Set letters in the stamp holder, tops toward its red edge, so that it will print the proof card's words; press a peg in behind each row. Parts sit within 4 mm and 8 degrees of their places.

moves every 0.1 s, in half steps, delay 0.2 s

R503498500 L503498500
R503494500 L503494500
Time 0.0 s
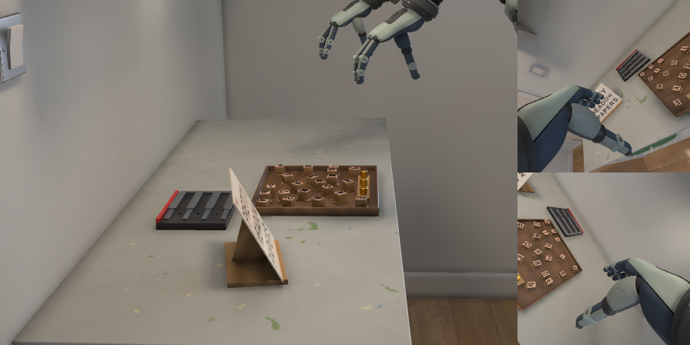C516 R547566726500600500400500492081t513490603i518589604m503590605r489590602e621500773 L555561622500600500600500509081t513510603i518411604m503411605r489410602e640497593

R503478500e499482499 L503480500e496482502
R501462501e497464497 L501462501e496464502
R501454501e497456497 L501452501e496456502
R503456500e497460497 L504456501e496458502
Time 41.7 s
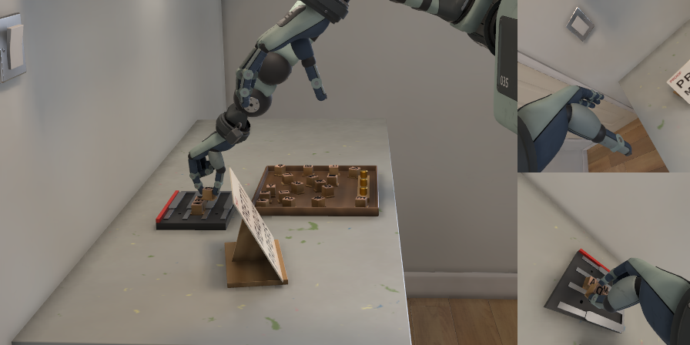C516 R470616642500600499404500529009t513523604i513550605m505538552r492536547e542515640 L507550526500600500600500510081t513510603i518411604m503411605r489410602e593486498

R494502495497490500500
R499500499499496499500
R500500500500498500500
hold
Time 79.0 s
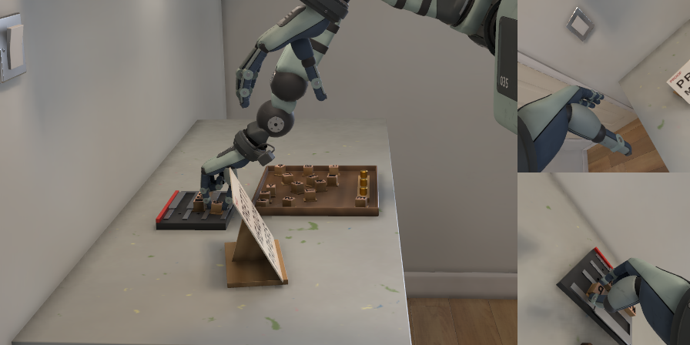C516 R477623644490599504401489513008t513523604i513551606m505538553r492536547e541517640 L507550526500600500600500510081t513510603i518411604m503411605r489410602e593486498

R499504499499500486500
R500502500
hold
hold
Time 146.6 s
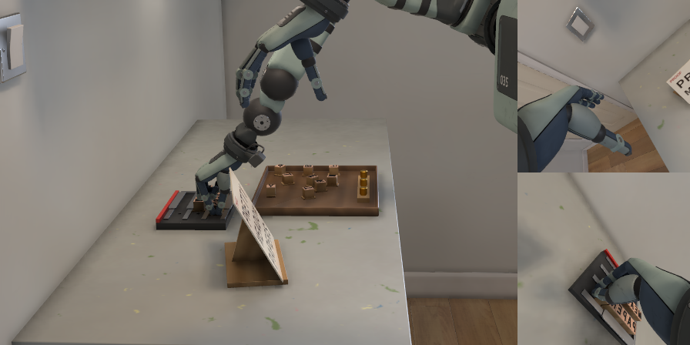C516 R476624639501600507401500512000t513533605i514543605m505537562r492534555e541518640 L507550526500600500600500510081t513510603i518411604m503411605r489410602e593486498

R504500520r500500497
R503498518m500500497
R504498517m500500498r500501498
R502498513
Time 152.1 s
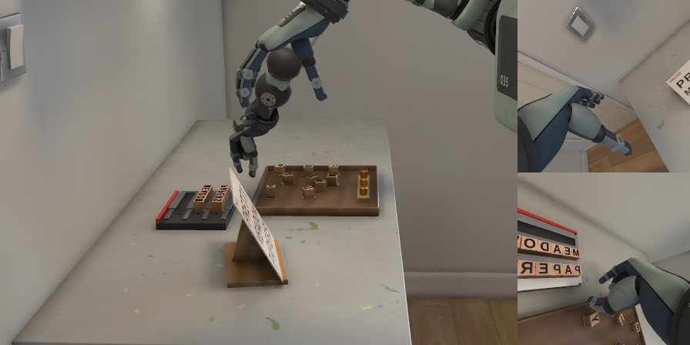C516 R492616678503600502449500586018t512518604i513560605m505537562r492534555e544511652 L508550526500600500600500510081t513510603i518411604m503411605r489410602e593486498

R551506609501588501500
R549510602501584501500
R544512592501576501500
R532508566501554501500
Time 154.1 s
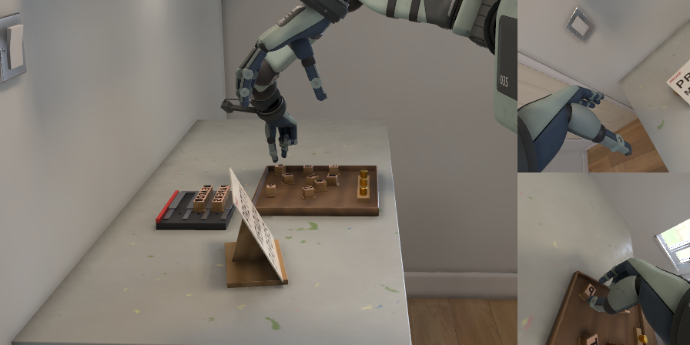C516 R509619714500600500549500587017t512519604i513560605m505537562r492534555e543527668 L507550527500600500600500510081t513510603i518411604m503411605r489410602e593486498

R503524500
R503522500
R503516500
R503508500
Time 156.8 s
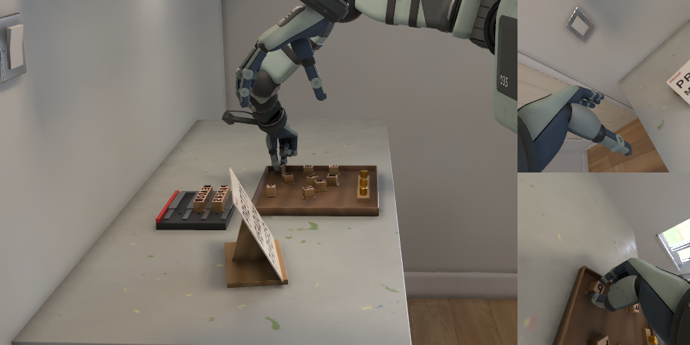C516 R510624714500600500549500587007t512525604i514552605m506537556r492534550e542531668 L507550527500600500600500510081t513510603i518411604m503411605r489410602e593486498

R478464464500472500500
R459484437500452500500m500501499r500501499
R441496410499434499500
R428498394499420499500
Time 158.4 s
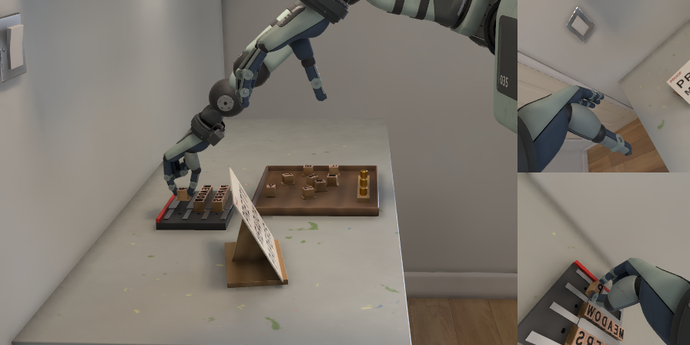C516 R461616645501600503402500521008t513525604i514552605m506538553r491536547e539522642 L507550526500600500600500510081t513510603i518411604m503411605r489410602e593486498

R500498500500498500500
hold
hold
hold
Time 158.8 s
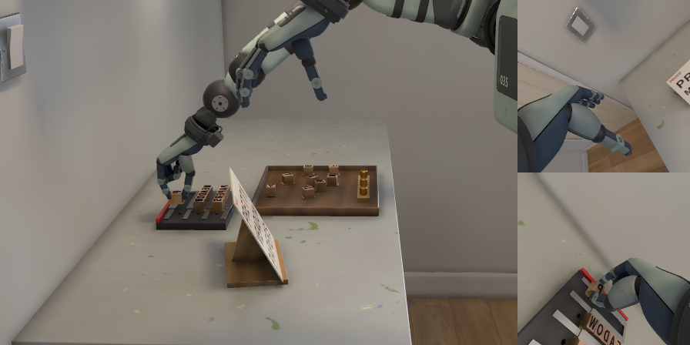C516 R458617642501600502401501512008t513525604i514552605m506538553r491536547e539523642 L508550526500600500600500510081t513510603i518411604m503411605r489410602e593486498

Rt503514496
R503500503
hold
R503498503
R503498503
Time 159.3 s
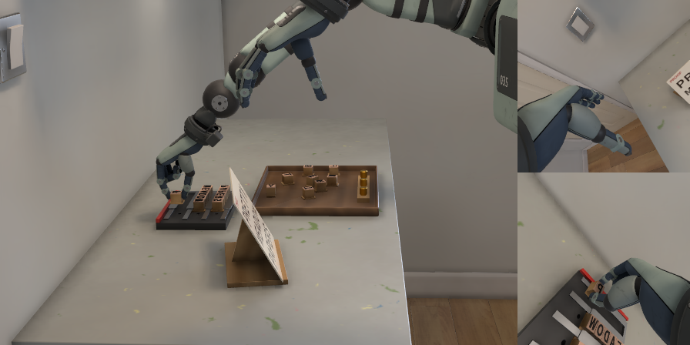C516 R458617642501600502401501513008t513525604i514552605m506538553r491536547e539524642 L507550526500600500600500510081t513510603i518411604m503411605r489410602e593486498

hold
hold
R504504504502498510500
R506510505505496518500
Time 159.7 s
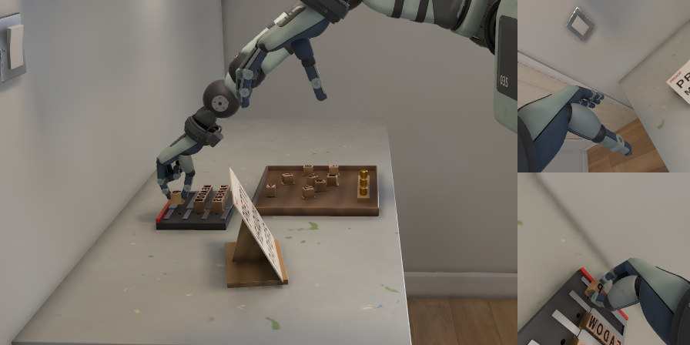C516 R459617643501600502401501513008t514525604i514552605m506538553r491536547e539523642 L507550526500600500600500510081t513510603i518411604m503411605r489410602e593486498

R504516504504498520500
R504518504503500518500
R504516514501500511500
R504510522
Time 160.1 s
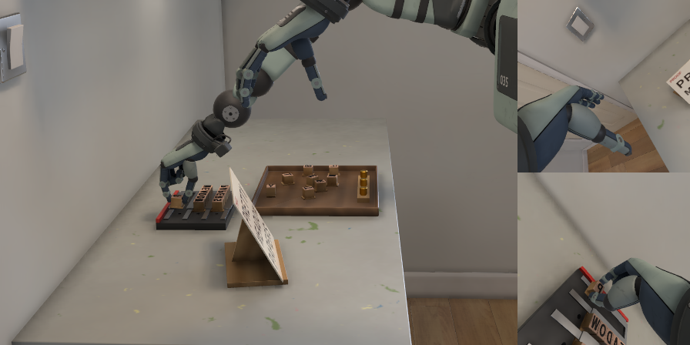C516 R459619644489599505401489511008t514525604i514552605m506538553r491536547e539524642 L508550526500600500600500510081t513510603i518411604m503411605r489410602e593486498

R505506518
R505506507
R507504501
R508500499
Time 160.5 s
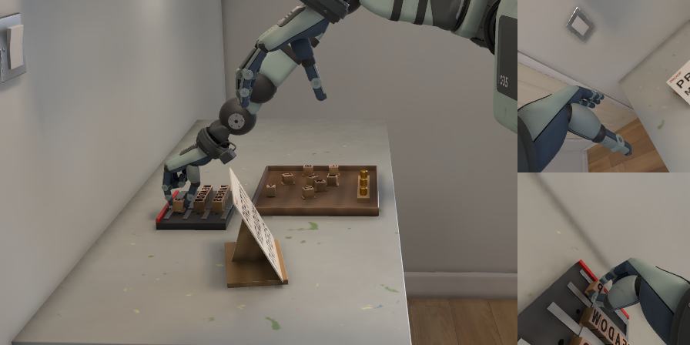C516 R459622647486599505402486511008t514525604i514552605m506538553r491536547e538525644 L507550527500600500600500510081t513510603i518411604m503411605r489410602e593486498

R507500498500500494500
R504500498499500489500
R501502499497500482500
R500504500497500479500
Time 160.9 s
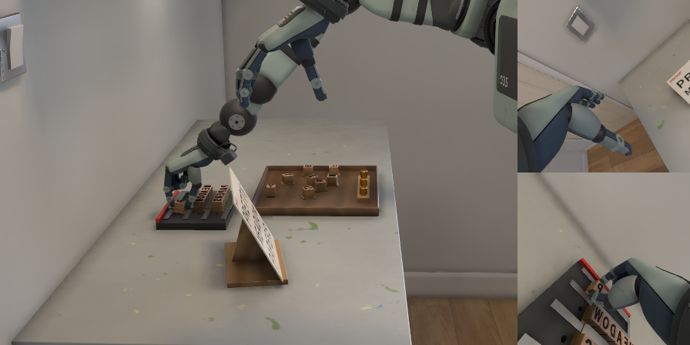C516 R460623647489599505401488511007t514526604i514553606m506538553r491536547e538525644 L507550526500600500600500510081t513510603i518411604m503411605r489410602e593486498

R500504500
R500502500500500494500t501512496
hold
hold
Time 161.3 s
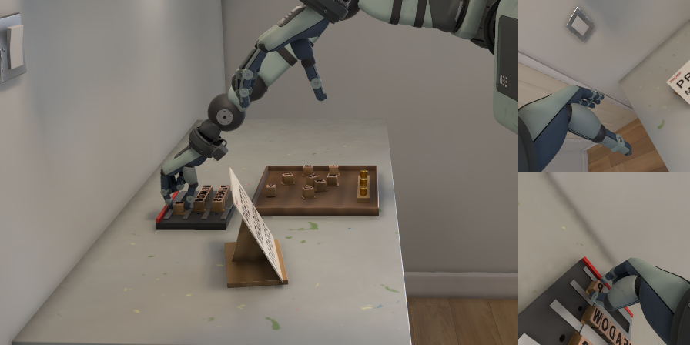C516 R459623647499600504401499511007t514526604i514553606m506538553r491536547e538528644 L507550526500600500600500510081t513510603i518411604m503411605r489410602e593486498

hold
hold
R503500500t500506498i500492498
Rt500501500i500500501
R503500500t500499500i500501500
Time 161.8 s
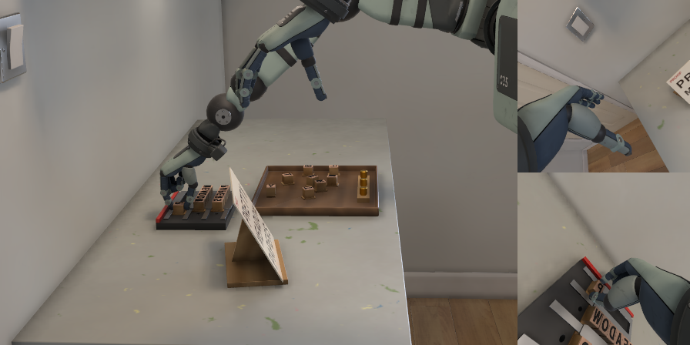C516 R459623647500600504401500511007t514526604i514553606m506538553r491536547e538528644 L507550526500600500600500510081t513510603i518411604m503411605r489410602e593486498

hold
Rt500499500i500500499
R503494500t500499500i500501500
R503484500t500495500i500505500
R501472501t500492500i500509499m500499504r500499504
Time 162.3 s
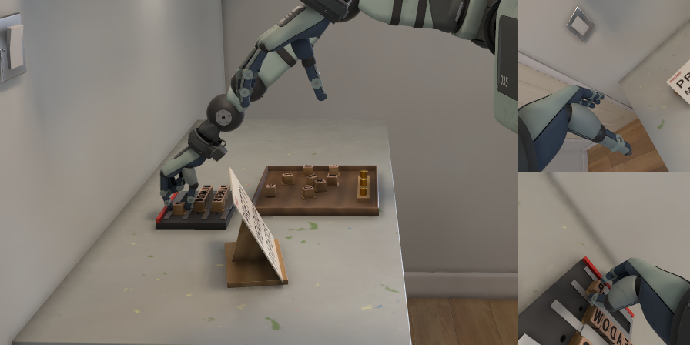C516 R459624647500600504401500511010t513524604i513555606m506538553r491536547e538528644 L507550526500600500600500510081t513510603i518411604m503411605r489410602e593486498

R507464504500498500500t500491500i500509499m500500505
R519462509m500500505r500499504
R548474524499494501500i500502500m500500505r501499504
R580488542499490501500m500499504r501499504
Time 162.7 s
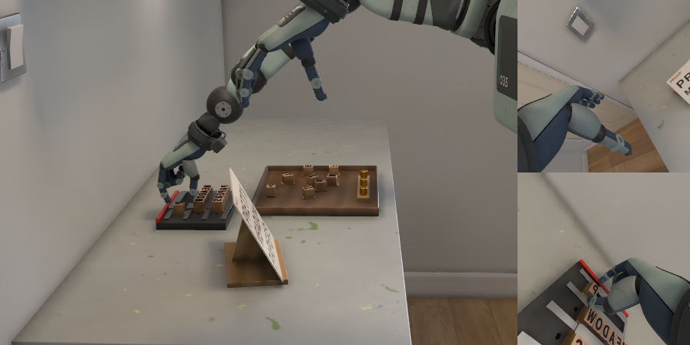C516 R460618647500600504401500511022t513516604i513564605m506537557r491535550e539522645 L507550526500600500600500510081t513510603i518411604m503411605r489410602e593486498

R605496556499486499500r500499504
R620498564499484499500m500500502
R629498566497482500500r500500501
R629500566497482500500
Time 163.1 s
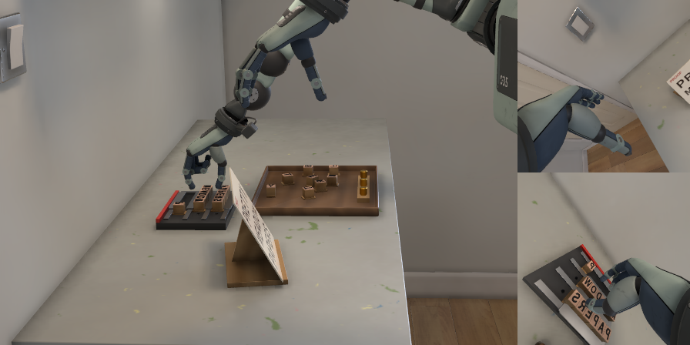C516 R478616656500600503400500502024t513514604i513565605m506536561r492534555e546509655 L508550526500600500600500510081t513510603i518411604m503411605r489410602e593486498

R627504565499482499500
R627506565499484499500
R623508563499484499500
R614512558499484499500
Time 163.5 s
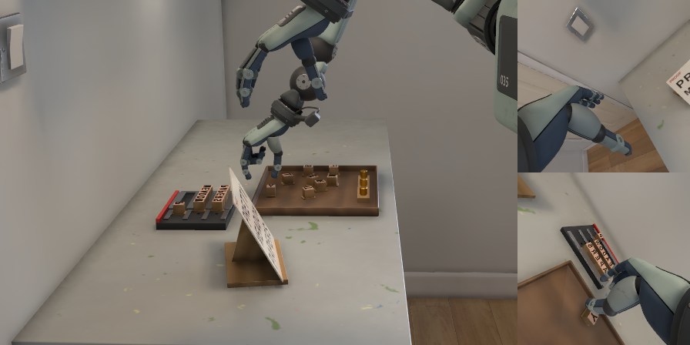C516 R502616668499600502400499491024t513514604i513565605m506537562r492534555e553503668 L508550527500600500600500510081t513510603i518411604m503411605r489410602e593486498

R586510542499488499500
R553506525499492499500
R526504513
R513502506500498500500
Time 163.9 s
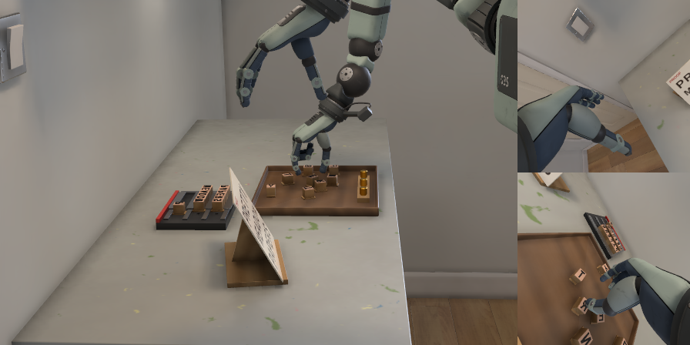C516 R526618680500600500402500481024t513514604i513565605m506537562r492534555e563504684 L508549527500600500600500510081t513510603i518411604m503411605r489410602e593486498

hold
hold
hold
R504510501t500503500i500497500
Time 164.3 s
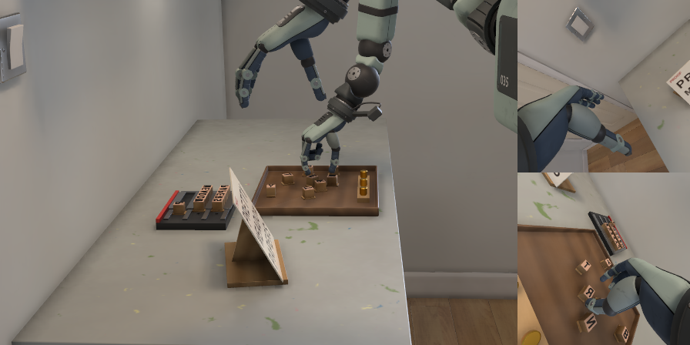C516 R529619682500600500402500479024t513514604i513565605m506537562r492534555e565505687 L507550527500600500600500510081t513510603i518411604m503411605r489410602e593486498

R506520500500502500500t500505500i500496500
R504526501
R503524500t499504500i499496500
R501520499t499504500i499496500
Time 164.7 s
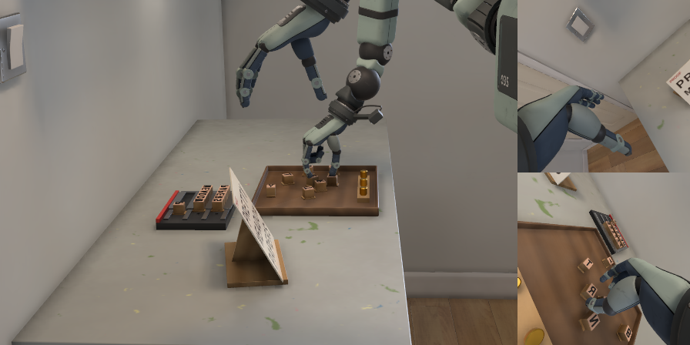C516 R530621682500600500402500479021t513516604i513563605m506537562r492534555e564507688 L508550527500600500600500510081t513510603i518411604m503411605r489410602e593486498

R501512499t500504500i500496500
Rt500504500i500496500
R501500499t500504500i500496500
Rt500504500i500496500
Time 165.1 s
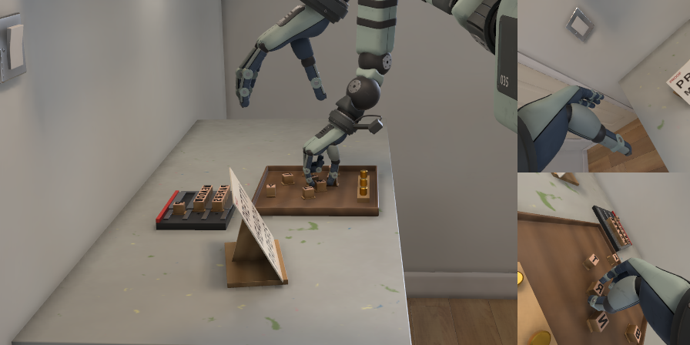C516 R530626682500600500402500480014t512521604i512558605m506537562r492534555e563511690 L507550527500600500600500510081t513510603i518411604m503411605r489410602e593486498

Rt500504500i500496500
Rt500499500
Rt501505499i501495499m500500499
Rt501510497i502491497m500500497r500500498
Rt501515495i502487495
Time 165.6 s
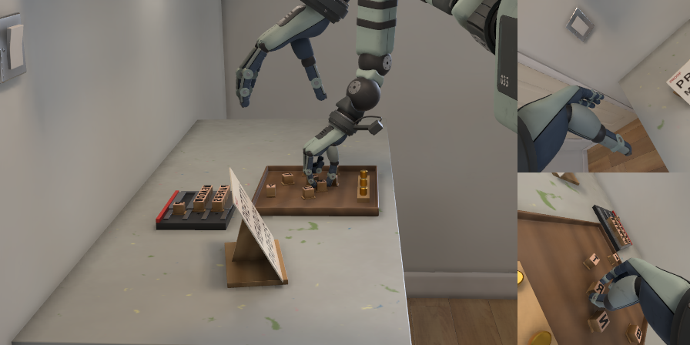C516 R530626682500600500402500480009t513524605i513554606m506537562r492534555e563511690 L507550527500600500600500510081t513510603i518411604m503411605r489410602e593486498

Ri502488496m500500497r500500497
Rt501514496i502487496m500500497
Rr500500498
Rm500500497r500500498
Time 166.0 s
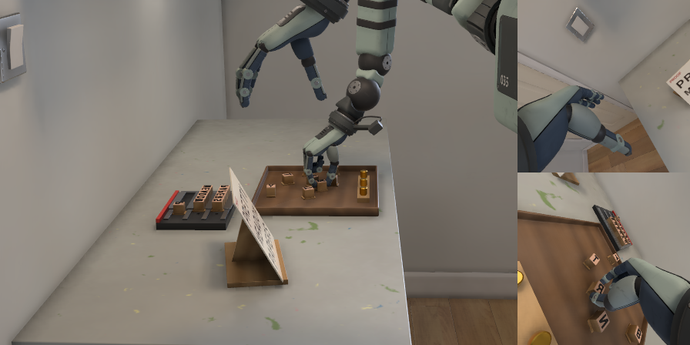C516 R530626682500600500402500480007t513526604i513553605m506537560r492534553e563511690 L507550527500600500600500510081t513510603i518411604m503411605r489410602e593486498

hold
R503498497m500500497r500500498
hold
Rm500500498r500500498
hold
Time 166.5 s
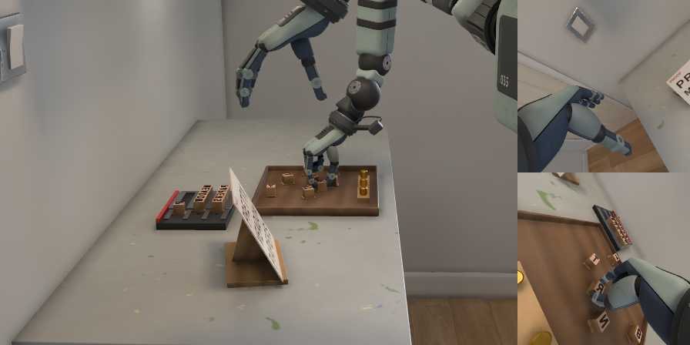C516 R530626682500600500402500480007t513526604i513553605m506537555r492534550e563511690 L507550527500600500600500510081t513510603i518411604m503411605r489410602e593486498

hold
R501480499t502513496m500501499r500501499
R501460499
R498448496
R491446492500502500500
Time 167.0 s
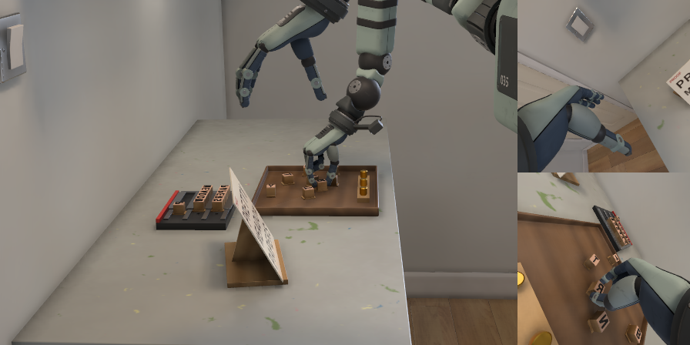C516 R530623682500600500402500480007t513526604i513553605m506538553r492535548e564507688 L507550527500600500600500510081t513510603i518411604m503411605r489410602e593486498

R469464478500504500500r500501499
R442486462500508500500
R415498448499512499500
R397498438499516499500
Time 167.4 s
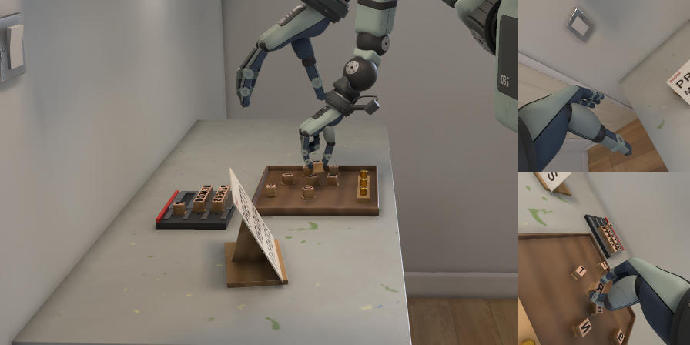C516 R526615680500600500402499481007t513526604i513553605m506538553r492535547e564501683 L508549527500600500600500510081t513510603i518411604m503411605r489410602e593486498

R392498431499516499500
R394498430499518501500
R392498431499518501500
R391498433499516501500
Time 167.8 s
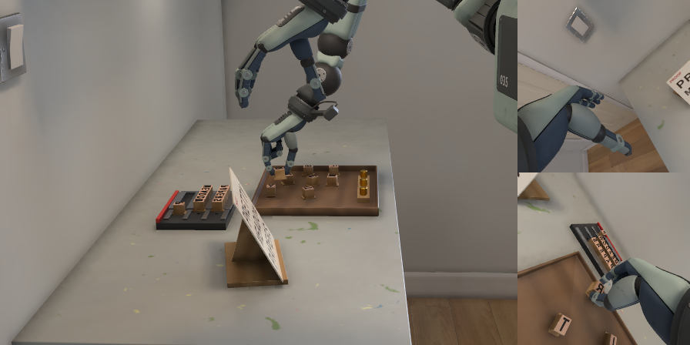C516 R505615668501600499400501491007t513526604i513553605m506538553r492536547e554502668 L507550527500600500600500510081t513510603i518411604m503411605r489410602e593486498

R391500433497516500500
R393502434497518500500
R398504437499516501500
R409506443499514501500
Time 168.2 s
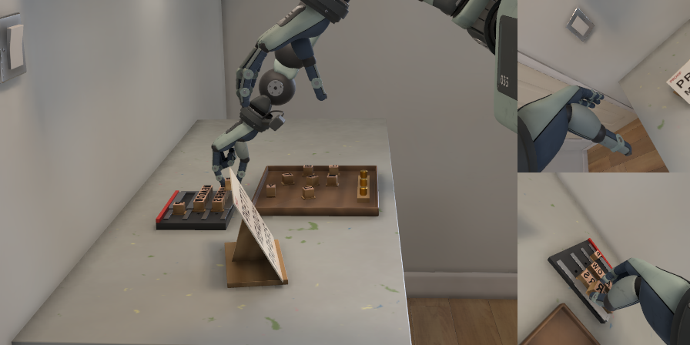C516 R481615653500600497400500504007t513526604i513553605m506538553r492536547e545508653 L508550526500600500600500510081t513510603i518411604m503411605r489410602e593486498

R437504460499510501500
R463500478500506503500
R482498490
R493498496
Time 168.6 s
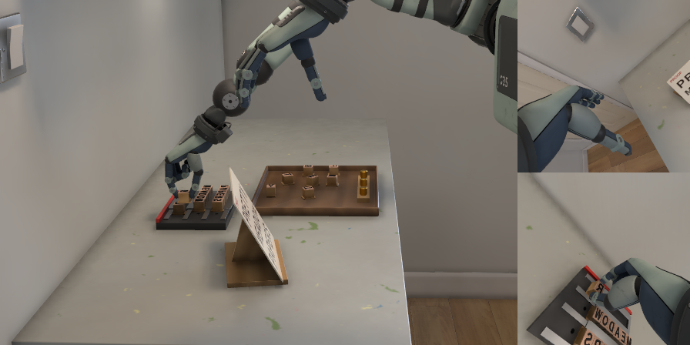C516 R461616641500600496401500514007t513526604i513553605m506538553r492536547e540520643 L507550526500600500600500510081t513510603i518411604m503411605r489410602e593486498

hold
hold
R501500501500502500500
hold
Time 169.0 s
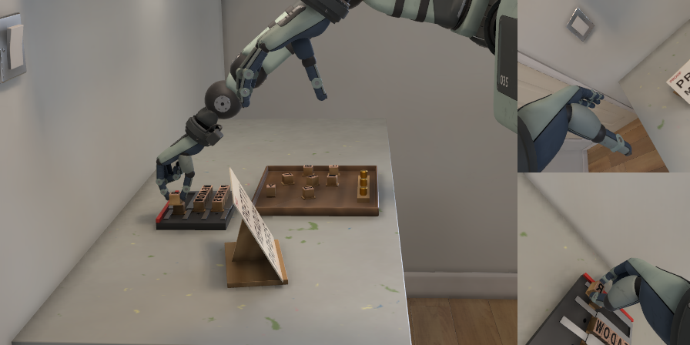C516 R458616640499600496401499515007t513526604i513553605m506538553r492536547e539523642 L508550526500600500600500510081t513510603i518411604m503411605r489410602e593486498

R503498500
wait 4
R503498503
hold
hold
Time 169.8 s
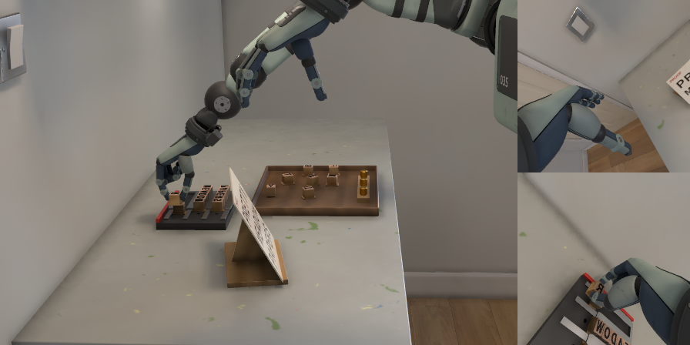C516 R458616640499600496401500516007t513526604i513553605m506538553r492536547e539523642 L507550526500600500600500510081t513510603i518411604m503411605r489410602e593486498

hold
R503504503503496508500
R505512507505494518500
R506520505506496521500
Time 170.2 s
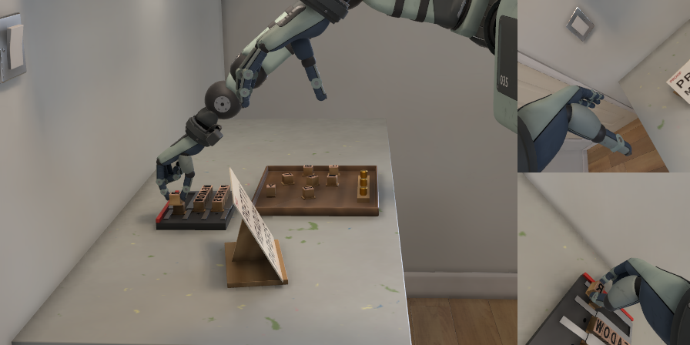C516 R458617640497600497401497515007t513526604i513553605m506538553r492536547e539523642 L507550526500600500600500510081t513510603i518411604m503411605r489410602e593486498

R504520504503498518500
R505514510
R505508518500500503500
R504504525
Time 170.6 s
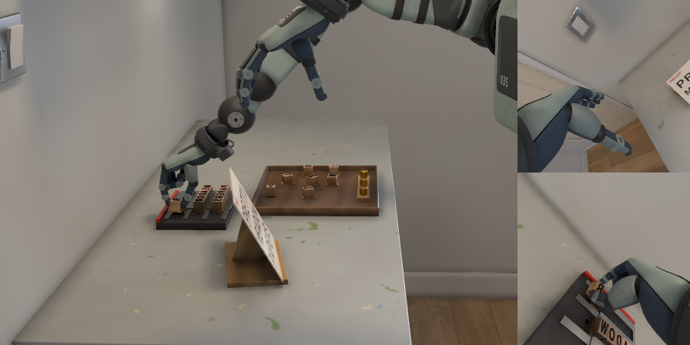C516 R459621641485599500402485512007t513526604i513553605m506538553r492536547e539525642 L507550526500600500600500510081t513510603i518411604m503411605r489410602e593486498

R505502531
R504502520
R503504505
R506504500
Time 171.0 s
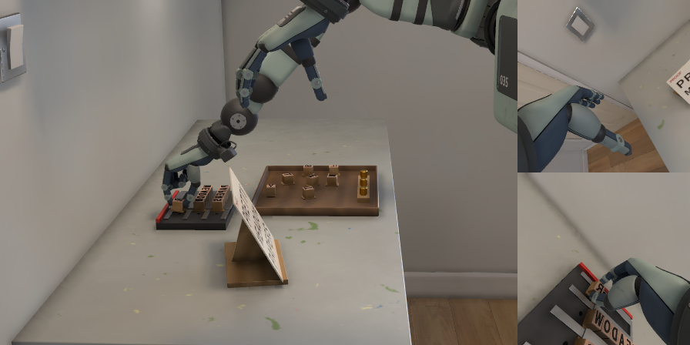C516 R459622646485599500402485513007t513526604i513553605m506538553r492536547e538525644 L507550526500600500600500510081t513510603i518411604m503411605r489410602e593486498

R508502499
R508500499500500494500
R506500500499500489500
R503502500499500483500
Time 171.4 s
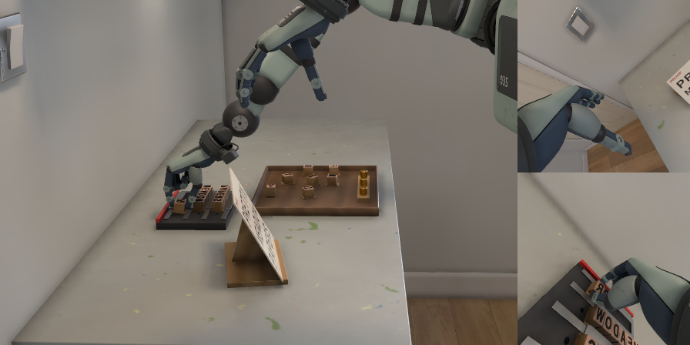C516 R460623646485599500402485513007t513526604i513554605m506538553r492536547e538525644 L507550526500600500600500510081t513510603i518411604m503411605r489410602e593486498

R500502500497500479500
R500502500
R500502500500500494500
hold
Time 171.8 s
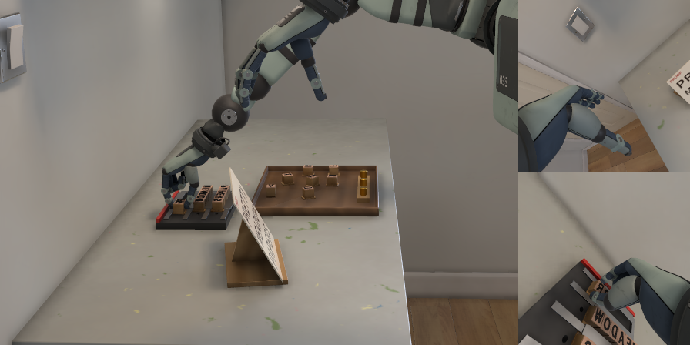C516 R459623646497600499401497513007t513527604i513554605m506538553r492536547e538527645 L507550526500600500600500510081t513510603i518411604m503411605r489410602e593486498

hold
hold
R503500500t501506498i501492498
Rt500501500i500499500
R503500500t500499500i500501500
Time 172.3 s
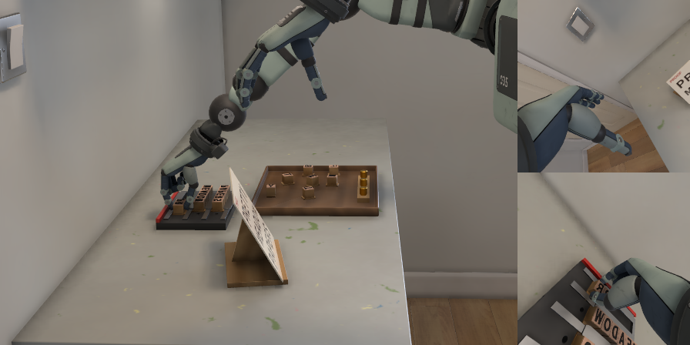C516 R459624646498600499401498513007t513527604i513554605m506538553r492536547e538528645 L507550526500600500600500510081t513510603i518411604m503411605r489410602e593486498

Ri500501500
Rt500499500i500501500
R501494501t500499500
R501484501t500495500i500504500
R501472501t500491500i500508500m500499504r500499504
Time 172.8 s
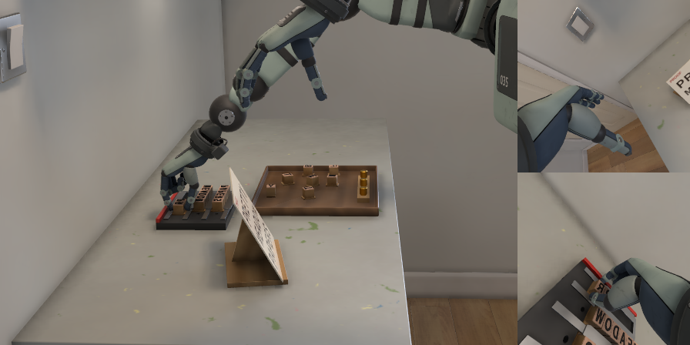C516 R459624646498600499401498513010t513525604i513556606m506538553r492536547e538528645 L508550526500600500600500510081t513510603i518411604m503411605r489410602e593486498

R506464502500498500500t500490500i500508500m500500505
R515464508500496500500m500500505r500500505
R535476523500488500500m499500505r500499505
R558490540500478500500
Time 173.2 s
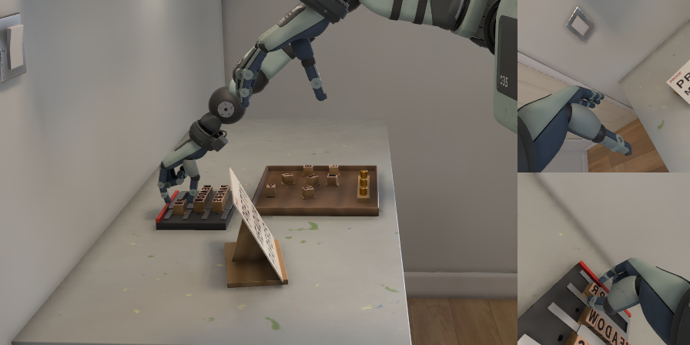C516 R460618647498600499401498512022t513516604i513564606m506538557r492535550e539522645 L507550526500600500600500510081t513510603i518411604m503411605r489410602e593486498

R583496557500468500500m500499504r500499503
R599498569500462500500
R605498572500460500500
R605498572500460500500
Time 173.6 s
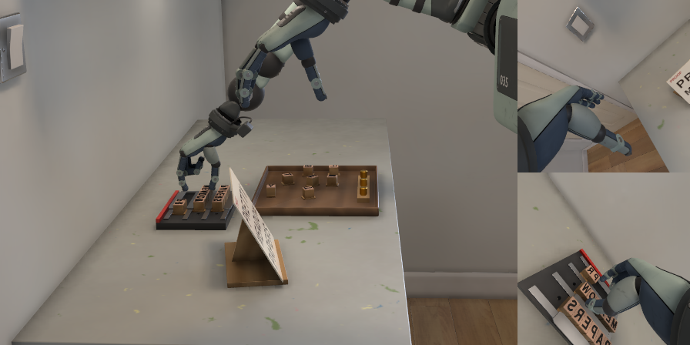C516 R471616654498600499400498497025t513514604i513565606m505537561r492534555e543514653 L507550526500600500600500510081t513510603i518411604m503411605r489410602e593486498

R605498572501460499500
R606500573501460499500
R606502573500460500500
R605506572500460500500
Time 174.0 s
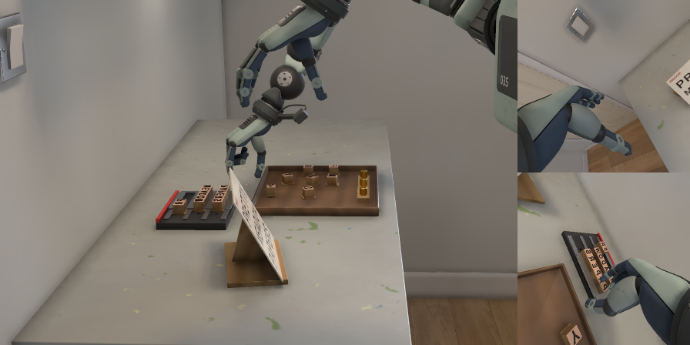C516 R497616671499600500406499465025t513514604i513565606m506537562r492534555e552508672 L508550527500600500600500510081t513510603i518411604m503411605r489410602e593486498

R600510568501462499500
R591512560501464499500
R565510541500474500500
R540506525500486500500
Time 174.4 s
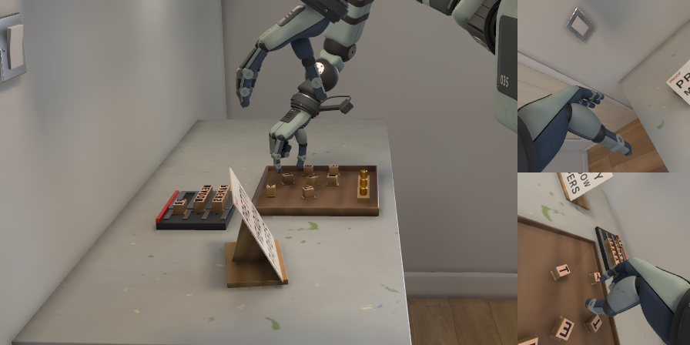C516 R516617685499600500418499442025t513514604i513565606m506537562r492534555e557510683 L508549527500600500600500510081t513510603i518411604m503411605r489410602e593486498

R519504512501494499500
R509500505501496499500
hold
R503498500
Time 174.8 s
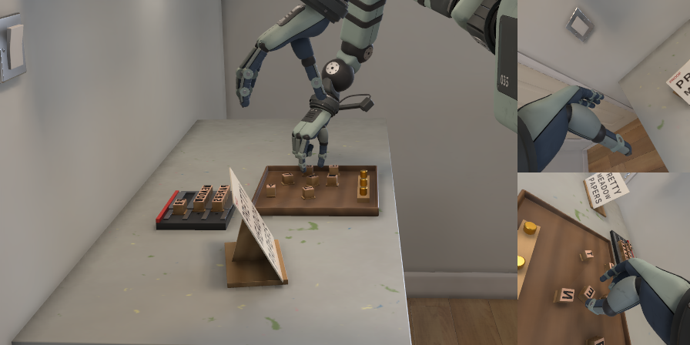C516 R526619691500600500427500432025t513514604i513565606m506537562r492534555e560513688 L507550527500600500600500510081t513510603i518411604m503411605r489410602e593486498

hold
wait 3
R501498496
hold
hold
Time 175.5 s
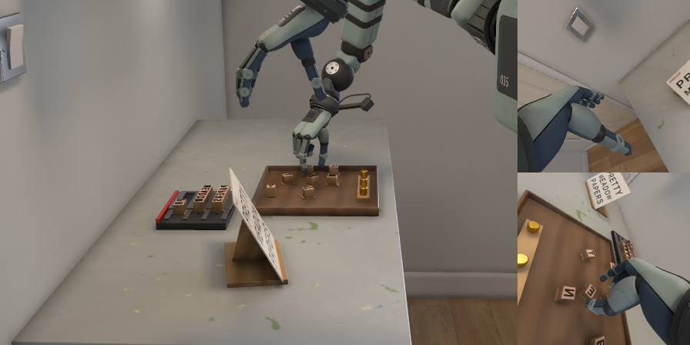C516 R526619692500600500427500431025t513514604i513565606m506537562r492534555e560513688 L507550527500600500600500510081t513510603i518411604m503411605r489410602e593486498

hold
R500508497t500503500i500496500
R498518496500502500500t500505500i500494500
R500524497
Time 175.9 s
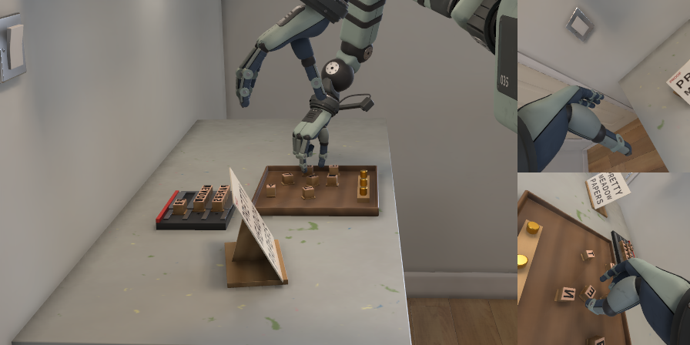C516 R526619691500600500427500431025t513514604i513565606m506537562r492534555e560513688 L507550527500600500600500510081t513510603i518411604m503411605r489410602e593486498

R501524499t500504500i500494500
R501520499t500504500i500494500
R501512499i500494500
Rt500504500i500493500
